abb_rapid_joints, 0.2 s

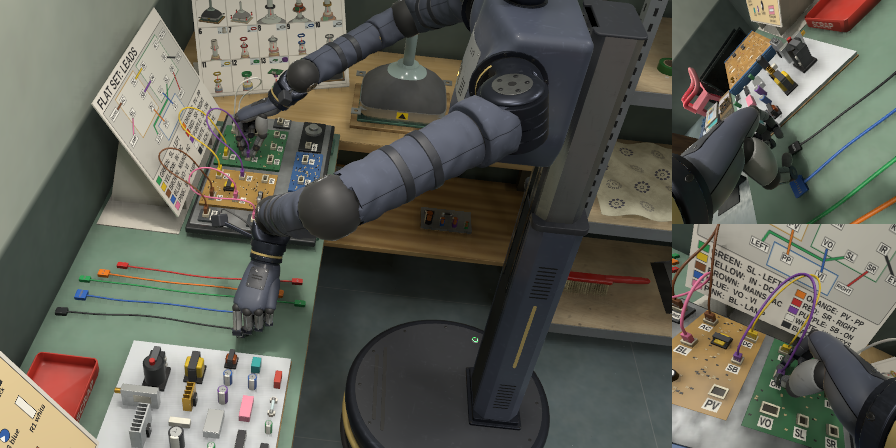R joints 36 48 -63 98 26 -46 68, 555 -199 823, 5 26 -96, 100 -8 3, 0, tips 15 37 124, 17 54 126, 7 45 63, -10 43 56, -22 42 51. L joints 76 37 -124 95 -127 83 -24, 473 300 783, 0 0 -100, -18 -98 0, 14, tips 18 -26 107, 17 -67 108, 6 -43 74, -10 -40 66, -21 -40 59. Torso joints 756. Base. Camera 308 1279 1899, 1 -76 -65, -99 -8 7
T_ROB_R: MoveAbsJ [36.1,47.9,-62.8,98.2,26.0,-46.2,68.4], vmax, fine, tool0;
T_ROB_R: g_MoveTo 0.0;
T_ROB_R: Set_thumb [14.6,37.0,124.2];
T_ROB_R: Set_index [17.4,53.9,125.9];
T_ROB_R: Set_middle [6.6,45.0,63.3];
T_ROB_R: Set_ring [-9.9,43.0,55.9];
T_ROB_R: Set_little [-22.1,42.0,50.9];
T_ROB_L: MoveAbsJ [76.5,36.8,-123.9,94.5,-127.1,82.9,-24.4], vmax, fine, tool0;
T_ROB_L: g_MoveTo 14.2;
T_ROB_L: Set_thumb [17.7,-26.1,106.8];
T_ROB_L: Set_index [17.2,-67.5,107.8];
T_ROB_L: Set_middle [6.4,-43.1,74.2];
T_ROB_L: Set_ring [-9.9,-40.2,66.1];
T_ROB_L: Set_little [-21.1,-39.6,59.1];
Set_torso [756.1];
Set_base [0.0,0.0,0.0];

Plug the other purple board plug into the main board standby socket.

T_ROB_R: MoveAbsJ [36.0,47.8,-62.9,97.9,26.0,-46.1,68.3], vmax, fine, tool0;
T_ROB_R: Set_thumb [15.6,33.0,124.2];
T_ROB_R: Set_index [16.4,59.9,124.9];
T_ROB_R: Set_middle [6.6,45.0,70.3];
T_ROB_R: Set_ring [-9.9,41.0,62.9];
T_ROB_R: Set_little [-21.1,39.0,55.9];
T_ROB_L: MoveAbsJ [74.4,35.2,-123.7,91.0,-126.6,82.0,-24.0], vmax, fine, tool0;
T_ROB_L: g_MoveTo 14.3;
T_ROB_L: Set_thumb [17.7,-25.6,107.3];
T_ROB_L: Set_index [17.4,-67.8,107.7];
T_ROB_L: Set_middle [6.4,-43.2,74.4];
T_ROB_L: Set_ring [-10.0,-40.2,65.5];
T_ROB_L: Set_little [-20.8,-39.6,59.1];
